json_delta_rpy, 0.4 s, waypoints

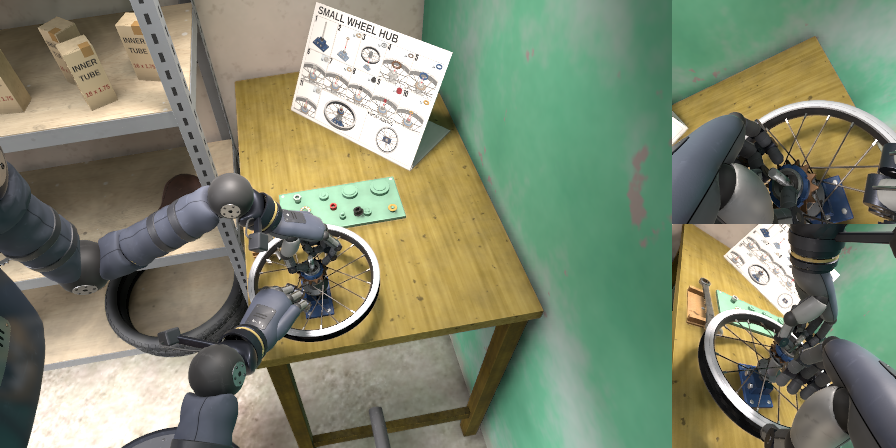R 404 164 115, 18 29 -94, 50 79 34, 40, tips 15 20 124, 21 75 125, 4 74 126, -12 75 122, -27 77 109. L 478 262 108, 3 -19 -98, -99 -16 0, 13, tips 17 -29 109, 16 -71 112, 6 -43 74, -10 -40 66, -21 -39 60. Base. Camera 475 -289 897, 6 63 -77, 98 -17 -6

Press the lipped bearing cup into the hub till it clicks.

{"right": {"position": {"x": -0.2, "y": 0.4, "z": 0.2}, "rotation": {"roll": -0.2, "pitch": -0.2, "yaw": -0.4}, "grip": 0.42, "thumb": {"thumb_x": 0.0, "thumb_y": -0.9, "thumb_z": 0.3}, "index": {"index_x": 0.0, "index_y": 0.2, "index_z": -0.1}, "middle": {"middle_x": 0.0, "middle_y": -0.2, "middle_z": -0.3}, "ring": {"ring_x": 0.1, "ring_y": -0.6, "ring_z": 0.0}, "little": {"little_x": 0.1, "little_y": 0.2, "little_z": 0.0}}, "left": {"position": {"x": -2.2, "y": 0.0, "z": -1.2}, "rotation": {"roll": -0.2, "pitch": 0.5, "yaw": 0.3}, "grip": 0.20, "thumb": {"thumb_x": -1.5, "thumb_y": 9.2, "thumb_z": 2.6}, "index": {"index_x": 1.4, "index_y": 5.3, "index_z": -4.2}, "middle": {"middle_x": 0.0, "middle_y": 0.0, "middle_z": 0.1}, "ring": {"ring_x": -0.4, "ring_y": 0.2, "ring_z": -0.6}, "little": {"little_x": 0.2, "little_y": 0.0, "little_z": 0.1}}, "base": {"forward": 0.1, "left": 0.0, "turn_left": 0.0}}
